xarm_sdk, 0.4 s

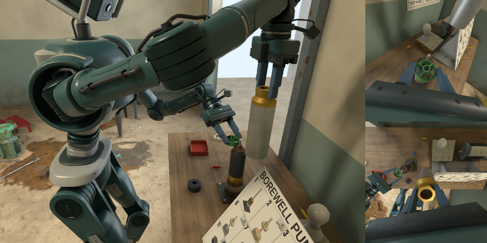R 507 -207 453, 0 0 -100, 25 -97 0, 40. L 488 -37 221, 40 -70 -59, -87 -50 0, 51. Base. Camera 267 -746 633, 6 90 -44, 100 -6 1
right.set_servo_cartesian([507.0, -206.7, 452.5, 179.8, 0.2, 14.6])
right.set_gripper_position(308)
left.set_servo_cartesian([488.2, -37.5, 221.4, 179.7, -53.9, -60.0])
left.set_gripper_position(397)
base.move(0.0, 0.0, 0.0)

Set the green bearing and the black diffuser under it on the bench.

right.set_servo_cartesian([507.9, -208.3, 454.4, 179.9, 0.2, 14.6])
right.set_gripper_position(3)
left.set_servo_cartesian([505.3, -68.4, 211.8, 180.0, -54.7, -60.2])
left.set_gripper_position(323)
base.move(0.2, -0.3, -0.1)
